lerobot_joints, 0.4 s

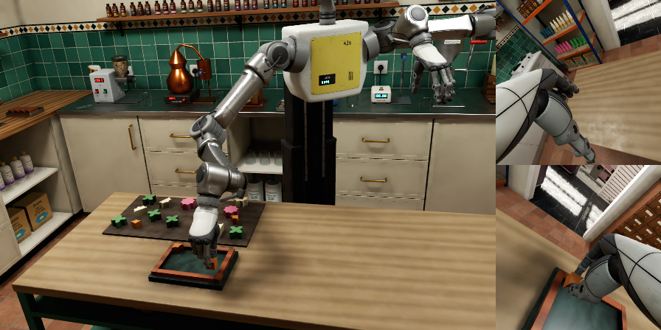R joints 12 54 -11 79 30 -58 47, 603 -677 913, 0 1 -100, 79 -61 0, 6, tips 16 35 134, 17 65 135, 7 49 68, -11 47 60. L joints 89 49 -67 132 64 -97 98, 564 46 1263, 0 0 -100, -100 0 0, 104, tips 9 10 133, 25 -112 135, 6 -113 135, -11 -113 131. Torso joints 857. Base. Camera 1588 -876 1631, -87 29 -40, 34 94 -7
{"right_j1.pos": 12.4, "right_j2.pos": 54.2, "right_j3.pos": -10.9, "right_j4.pos": 78.6, "right_j5.pos": 29.6, "right_j6.pos": -58.3, "right_j7.pos": 46.9, "right_grip.pos": 5, "right_thumb_x.pos": 16.1, "right_thumb_y.pos": 35.2, "right_thumb_z.pos": 133.8, "right_index_x.pos": 16.9, "right_index_y.pos": 65.4, "right_index_z.pos": 135.4, "right_middle_x.pos": 6.7, "right_middle_y.pos": 48.6, "right_middle_z.pos": 68.0, "right_ring_x.pos": -10.8, "right_ring_y.pos": 47.1, "right_ring_z.pos": 60.1, "left_j1.pos": 88.5, "left_j2.pos": 49.5, "left_j3.pos": -67.1, "left_j4.pos": 131.6, "left_j5.pos": 64.2, "left_j6.pos": -96.7, "left_j7.pos": 98.4, "left_grip.pos": 100, "left_thumb_x.pos": 8.8, "left_thumb_y.pos": 9.9, "left_thumb_z.pos": 133.1, "left_index_x.pos": 24.9, "left_index_y.pos": -112.4, "left_index_z.pos": 134.9, "left_middle_x.pos": 6.5, "left_middle_y.pos": -112.6, "left_middle_z.pos": 135.3, "left_ring_x.pos": -11.3, "left_ring_y.pos": -113.2, "left_ring_z.pos": 131.3, "t1.pos": 857.2, "forward.pos": 0.0, "left.pos": 0.0, "turn_left.pos": 0.0}

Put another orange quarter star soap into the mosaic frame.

{"right_j1.pos": 12.5, "right_j2.pos": 53.0, "right_j3.pos": -11.4, "right_j4.pos": 77.0, "right_j5.pos": 28.2, "right_j6.pos": -57.0, "right_j7.pos": 47.2, "right_grip.pos": 0, "right_thumb_x.pos": 17.0, "right_thumb_y.pos": 48.1, "right_thumb_z.pos": 129.8, "right_index_x.pos": 18.9, "right_index_y.pos": 52.3, "right_index_z.pos": 131.2, "right_middle_x.pos": 6.6, "right_middle_y.pos": 48.7, "right_middle_z.pos": 68.1, "right_ring_x.pos": -10.8, "right_ring_y.pos": 47.2, "right_ring_z.pos": 60.1, "left_j1.pos": 88.5, "left_j2.pos": 49.5, "left_j3.pos": -67.1, "left_j4.pos": 131.6, "left_j5.pos": 64.2, "left_j6.pos": -96.7, "left_j7.pos": 98.4, "left_grip.pos": 100, "left_thumb_x.pos": 8.8, "left_thumb_y.pos": 9.9, "left_thumb_z.pos": 133.1, "left_index_x.pos": 24.9, "left_index_y.pos": -112.4, "left_index_z.pos": 134.9, "left_middle_x.pos": 6.5, "left_middle_y.pos": -112.6, "left_middle_z.pos": 135.3, "left_ring_x.pos": -11.3, "left_ring_y.pos": -113.2, "left_ring_z.pos": 131.3, "t1.pos": 857.2, "forward.pos": 0.0, "left.pos": 0.0, "turn_left.pos": 0.0}
